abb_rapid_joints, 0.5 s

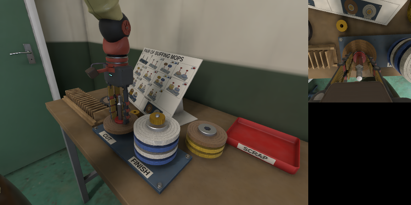R joints 14 -3 53 94 0 36 14, 483 -114 76, 0 0 -100, -48 -88 0, 44. Torso joints 247. Base. Camera 87 -328 344, 87 21 -44, 25 -97 4
MoveAbsJ [14.4,-3.1,53.0,93.7,0.2,36.3,14.0], vmax, fine, tool0;
g_MoveTo 43.9;
Set_torso [246.5];
Set_base [0.0,0.0,0.0];

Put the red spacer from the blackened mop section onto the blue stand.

MoveAbsJ [14.4,-3.0,53.0,93.8,0.4,36.3,13.7], vmax, fine, tool0;
g_MoveTo 89.2;
